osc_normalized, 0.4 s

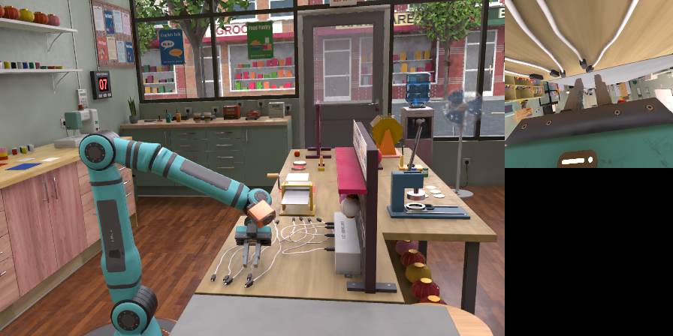R 529 -96 47, 7 -81 -58, 100 8 1, 22. Camera 837 -1277 611, -23 95 -22, 97 23 -4

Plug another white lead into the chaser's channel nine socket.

[-0.002, -0.009, -0.004, -0.007, 0.002, -0.005, 0.60]
